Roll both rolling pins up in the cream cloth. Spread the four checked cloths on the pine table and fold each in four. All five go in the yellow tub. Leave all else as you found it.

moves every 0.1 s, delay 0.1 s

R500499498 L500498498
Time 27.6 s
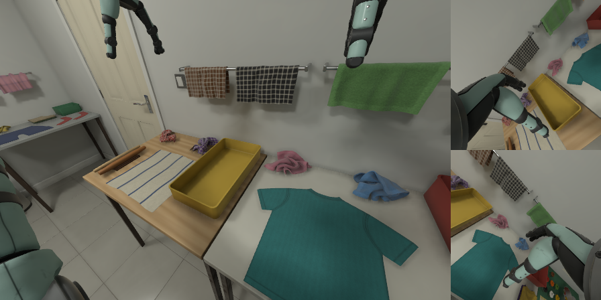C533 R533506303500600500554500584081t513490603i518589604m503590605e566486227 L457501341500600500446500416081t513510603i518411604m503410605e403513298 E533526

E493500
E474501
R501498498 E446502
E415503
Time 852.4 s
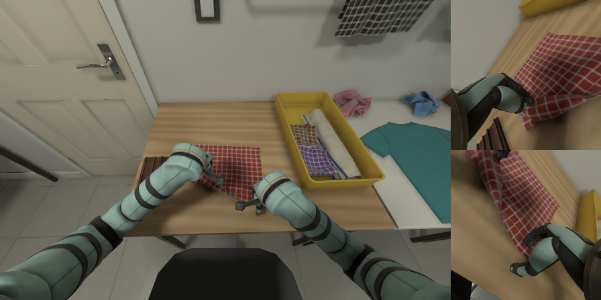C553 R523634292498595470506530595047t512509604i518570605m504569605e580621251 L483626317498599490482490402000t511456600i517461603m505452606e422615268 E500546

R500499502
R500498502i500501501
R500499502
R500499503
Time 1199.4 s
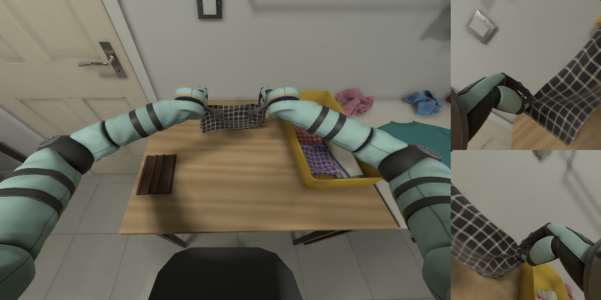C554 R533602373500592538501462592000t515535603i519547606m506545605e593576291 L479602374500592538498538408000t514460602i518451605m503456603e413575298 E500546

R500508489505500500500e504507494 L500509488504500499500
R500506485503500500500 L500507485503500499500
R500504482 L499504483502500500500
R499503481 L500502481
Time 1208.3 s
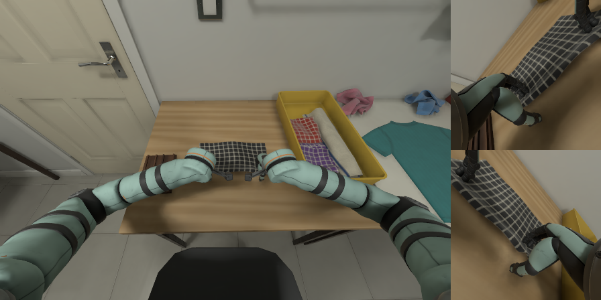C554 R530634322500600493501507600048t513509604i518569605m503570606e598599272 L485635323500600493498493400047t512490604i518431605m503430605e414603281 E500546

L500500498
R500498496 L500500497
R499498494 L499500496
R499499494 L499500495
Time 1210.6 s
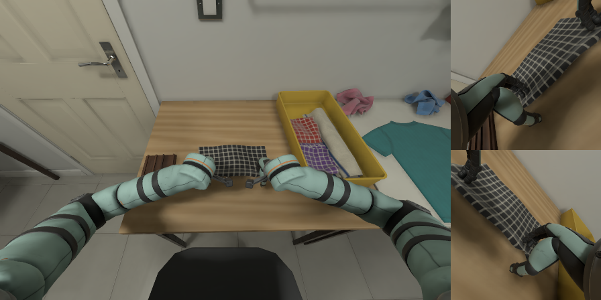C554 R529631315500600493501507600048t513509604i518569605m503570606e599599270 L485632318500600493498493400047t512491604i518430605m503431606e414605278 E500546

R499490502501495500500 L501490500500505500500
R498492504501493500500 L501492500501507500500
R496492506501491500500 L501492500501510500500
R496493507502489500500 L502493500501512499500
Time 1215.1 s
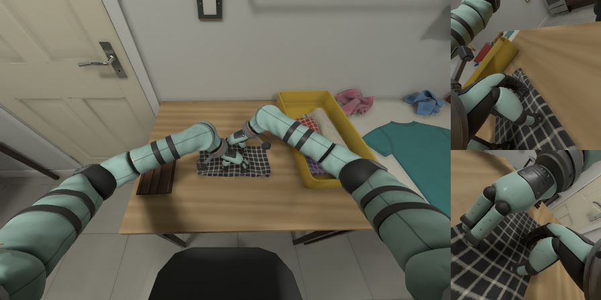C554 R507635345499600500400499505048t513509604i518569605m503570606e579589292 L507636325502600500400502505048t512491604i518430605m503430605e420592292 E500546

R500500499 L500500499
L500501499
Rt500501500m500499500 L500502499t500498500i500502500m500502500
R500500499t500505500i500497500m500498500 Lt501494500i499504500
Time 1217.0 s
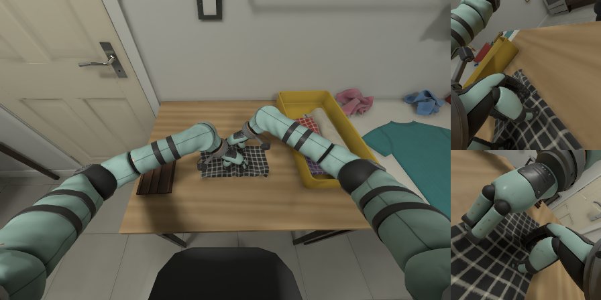C554 R507636345499600500400499505038t513514604i518565605m503565605e578589292 L507636325502600500400502505032t512481604i517436605m503435605e420593292 E500546

Rt500497500 Lt501510500
Rt501500500i500499500m500499500 Lt501507500i500501500m500502500
Rt501505500i500497500 Lt500502501m500501500
Rt501511499i500493499m500497500 Lt500493500i500504500m500502500
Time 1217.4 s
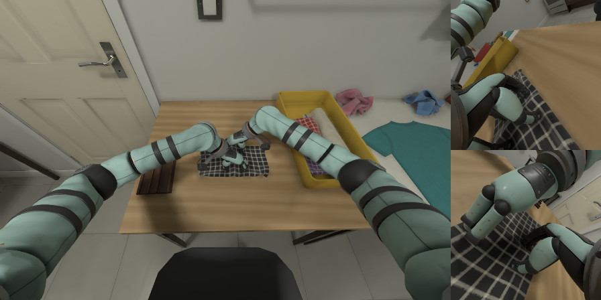C554 R507636345499600500400499505039t512514604i518566605m503566605e578589292 L507636325502600500400502505040t513487604i517435605m503435605e420593292 E500546

Rt501516497i499490498m500495499 Lt501487499i500507499m500503499
Rt501517496i499489498m500494499 L499503499t501481497i500510498m500505499
Rt501512497m500494499 Lt502477494i500513497m500507498
Rt500503500i500497500 L500501499t501485496i500509498m500506499
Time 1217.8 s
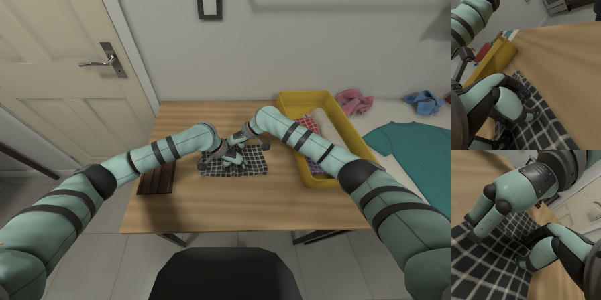C554 R507636345499600500400499505019t513527602i517556604m503561604e579589292 L507636325502600500400502505026t513479603i517442604m504438604e420593292 E500546

Rt500497502i500500501m500498501 Lt500496499i500503500m500504500
R501500499t499495502i500502501 L500501499t500504502i500499501m500502501
Rt499495502 Lt500506503i500498501
Rm500499501 Lt500505502i500497501m500500501
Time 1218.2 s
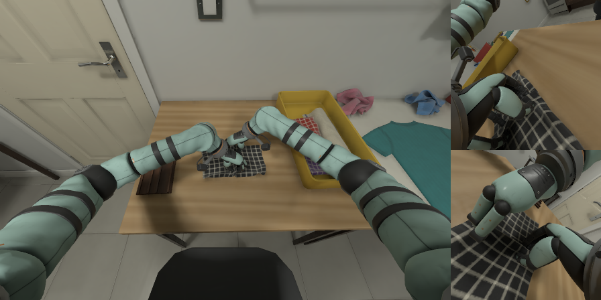C554 R507636345499600500400499505014t513529603i517553604m503558604e579589292 L507636325502600500400502505008t513467601i517449603m504444603e420593291 E500546

Rt500497501 L500502500t499505502i500497501m500500501
Rt500497501 Li500497501
Ri501501501 L499503499t499506502
Rt500497501 Li500497501m500499501
Rt500496501i500502501m500501501 Lt499507502i500496501m500498501
Rt500494501i500503501m500502501 L499502500t499509502i500495501m500497501
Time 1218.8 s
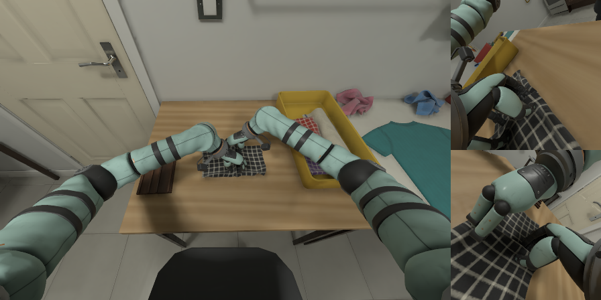C554 R507636345499600500400499505017t513526604i518555605m503557605e579590292 L507636325503600500400503505012t513470602i517447604m504445604e420593292 E500546

Rt500493500i500504500m500503500 Lt499511502i501494501m500496501
Rt500493501i500505500 Lt500511502i501494501m500496501
Rt500493501m500503500 Lt500511502
Rt499494501i500504501 Lt500511502i500496501m500497501
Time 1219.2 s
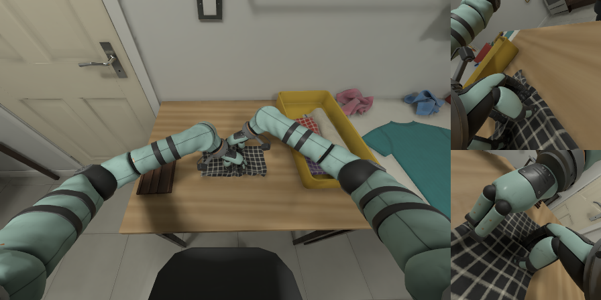C554 R507636345499600500400499505023t513523604i518557605m503558605e579589292 L507636325502600500400502505019t513474603i518443605m504442605e420593292 E500546

Rt499494501 Lt500511502i500497501
R500501500t500498500i500499500m500499500 Lt500506501i500501500m500501500
Rt500504499i500498499m500499500 L499502499i500502500m500502500
Rt501510498i500494498m500497499 Lm500503500
Rt501515497i500491498m500496499 Lt500499500i500502499m500501499
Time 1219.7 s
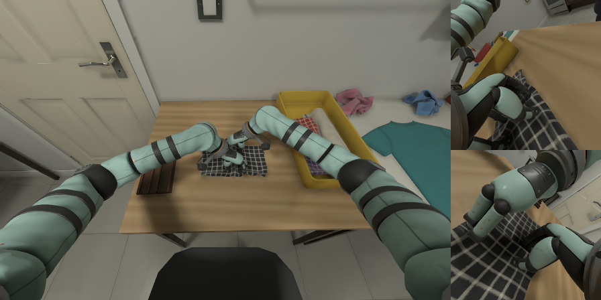C554 R507636345499600500400499505025t513521604i517558605m503559605e578589292 L507636325502600500400502505025t513478604i518441605m504441605e420593292 E500546

R500500499t501515496i500492498m500496499 Lt501494499i500504499m500502499
Rt501510497 Lt501492499i500505499
R500500499t500504499i500497500m500497500 Lt501491498i500506499m500502499
Rt500501500i500498500 L500502499t501485496i499509498m500505499
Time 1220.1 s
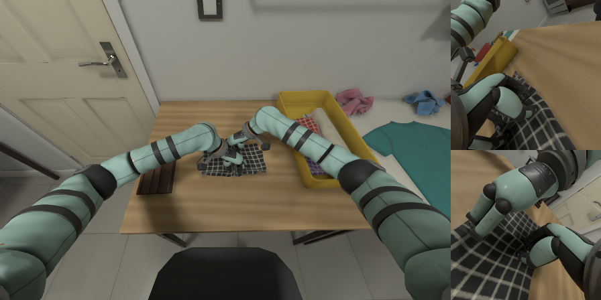C554 R507636345499600500400499505005t514535601i518551603m503555604e579589292 L507636325502600500400502505017t513473603i518445604m504443604e420593292 E500546

R501500499t499499501 Lt501486495i499509497m500506499
Rt499498501i500500501 Lt501491497i500506498
R500501499t499497502i500501501m500500501 Lt500498500i500503500m500502500
Rt499496502i500502501m500501501 L500502499t500502502i500500501m500499501
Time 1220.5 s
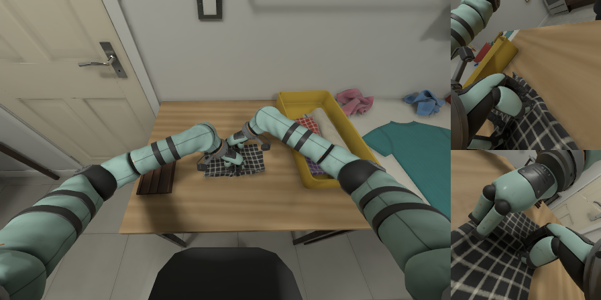C554 R507636345499600500400499505006t513533602i517550604m503553604e579590292 L507636325502600500400502505002t514464601i517451603m504448603e420593292 E500546

Rm500501501 Lt500504502i500499501
Rt500497501m500500501
Rt500497501m500500501 L499503500t500504501
Rt500496501i500502501 Lt500505501i500497501m500499501
R501501500t500495501i500501501m500499501 Lt499507503i500497502m500500502
Rt500499501i500502501m500501501 L499502499t500504502i500497501m500498501
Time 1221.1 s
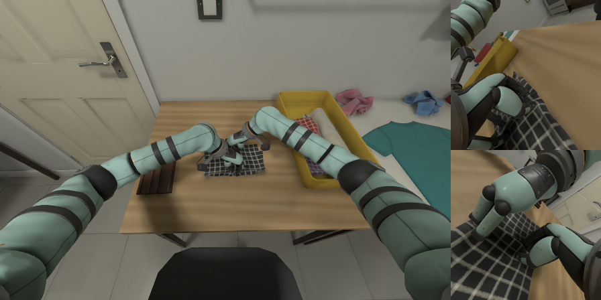C554 R507636345499600500400499505008t513531603i517551604m503553604e578590292 L507636325503600500400503505004t513467602i517451604m504448604e420593292 E500546

Rt500505499i500498500m500499500 Lt500498500i501500500m500499500
Rt501510497i500495498m500497499 L500503500t501493498i500504499m500502499
R500501499t501512496i500493498m500496499 Lt501493498i500505499
Rt501514494i500491496m500495498 Lt501488495i499508497m500504499
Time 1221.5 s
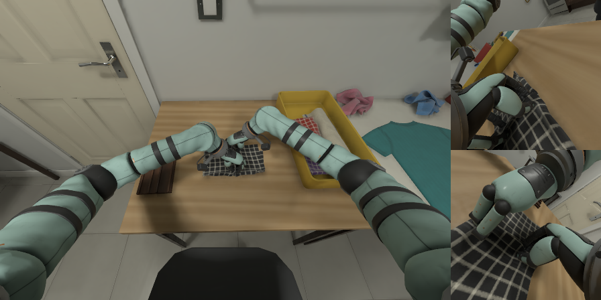C554 R507636345499600500400499505003t514535602i518549604m504552604e579590292 L507636325503600500400503505002t513465602i518452604m504449604e420593292 E500546

Rt502516493i499489496m500495498 L499502499t502483492i499512495m500506498
Rt503523488i499484493m500493497 Lt503478488i499515493m500507497
Rt503524486i499483492m500493497 Lt504477487i500516493m500507497
Rt503525486i499482492m501492497 Lt504475486i500517492
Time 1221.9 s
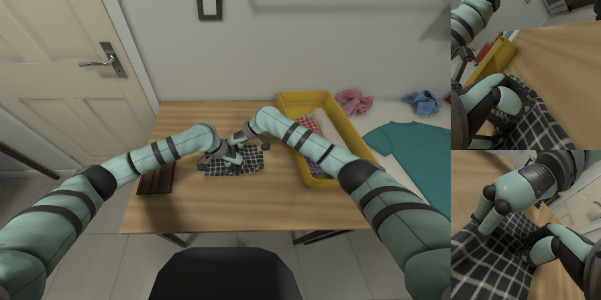C554 R507636345499600500400499505000t514536602i518549604m503549603e578590292 L507636325503600500400503505000t512464602i516452604m503452603e420593292 E500546

R500501500t503525485 Lm501507497
Rt503526485i499481491 Li502518492
Rm500492496 Lt504475486m501508497
Rt503526485 Li498519491
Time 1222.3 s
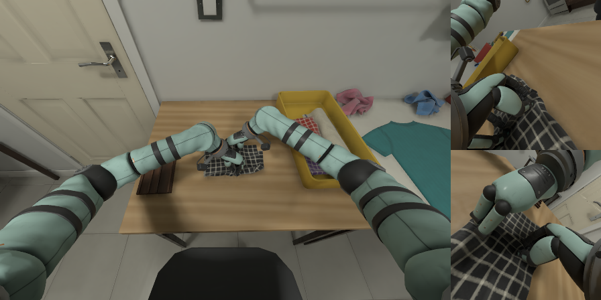C554 R507636345499600500400499505000t514536602i518549604m504549604e578589292 L507636325503600500400503505000t513463602i519453604m504452604e420593292 E500546

Rm500491496 Lt504474485
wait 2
Ri497480491
Lm500509496
R501500499
R501500499t502527484 L500501499
R500499499 L500500499
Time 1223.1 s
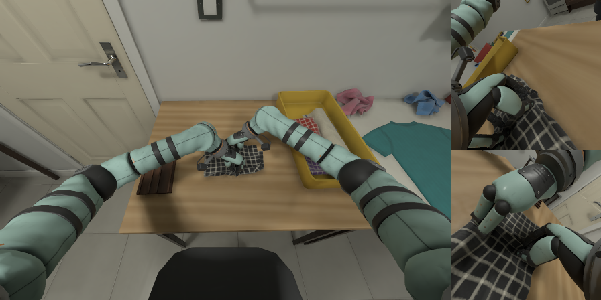C554 R507636345499600500400499505000t515536602i520548605m504548604e579589292 L507636325503600500400503505000t513463602i518453604m504452604e420593292 E500546

R500498499 L500499499
R500496499 L500497499
R500494499 L500495499
R500492499 L500493499
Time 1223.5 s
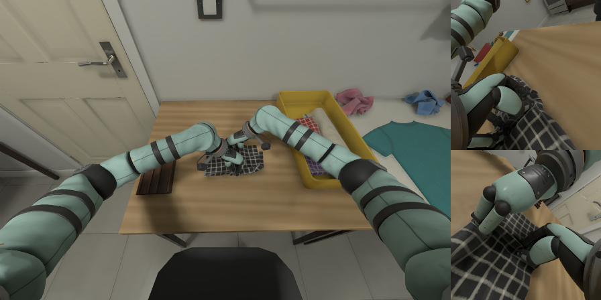C554 R507635344499600500400499505000t515536603i520548605m504547604e579589291 L507636324502600500400502505000t513463602i518452604m504452604e420592291 E500546

R500491499t502528484 L500491498
R500489499 L499489498
R500488499i496480490m500495498 L499488499
R500487499i496479490m500494498 L500487499
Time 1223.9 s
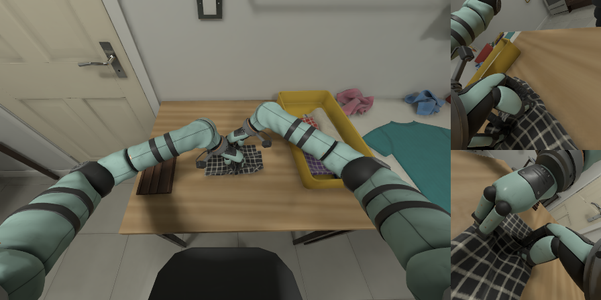C554 R507631344499600500400499505000t516537602i520548605m504544602e580588292 L506632324502600500400502505000t513463602i518452604m504452604e419591292 E500546

R500488499t502527484 L500488499i499520490
R500492500 L500492498
Rt502528484i497478489m500494497
Lt505474485
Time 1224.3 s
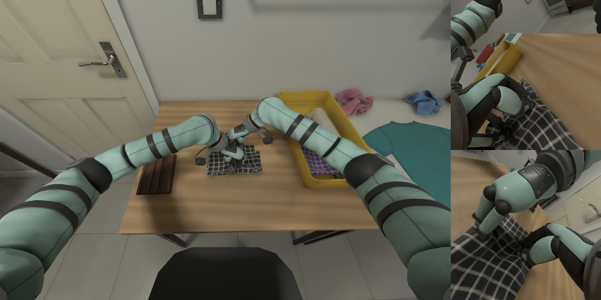C554 R507628344499600500400499505000t515537603i519549605m504544603e581586293 L507628324502600500400502505000t512463602i516452604m504452604e418588294 E500546

L500499499
Rt503528483 Li500520490
R500498499
R499495499 L500496498
R499492499 L499492498500500501500
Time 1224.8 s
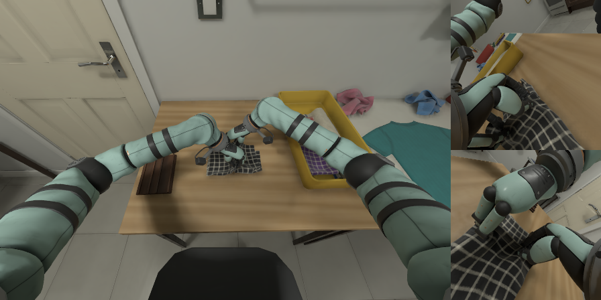C554 R507627344499600500400499505000t515538603i519549605m504544603e581585293 L507628324502600500400502505000t512463602i518452604m504452604e418588294 E500546

R499489499 L498488499
R498486499 L498486499500500501500
R498485499 L498485499500500502500
R498484499 L497484498
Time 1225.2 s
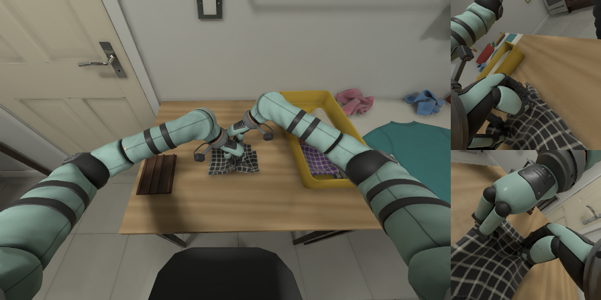C554 R506623344499600500400499505000t515538603i519549605m504544603e581583294 L506623325500600500400500505000t512463602i518453604m504452604e418586295 E500546

R497484499500500501500 L497484498500500502500
R496484499 L496484499
R496484500500500501500 L496483499500500502500
R495483500501499502500 L495483499500500502500
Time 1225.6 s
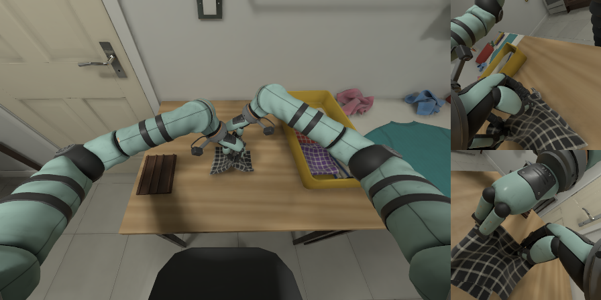C554 R505616344498600500400498505000t515538603i519549605m504544603e581580295 L504616325498600500400498505000t512463602i518453604m504452604e417581297 E500546

R494483499500500503500 L494483499500500502500
R494483499500500503500 L494483498500500502500
R493483499500500503500 L493484498500500502500
R492484499500500503500 L492485498500500503500
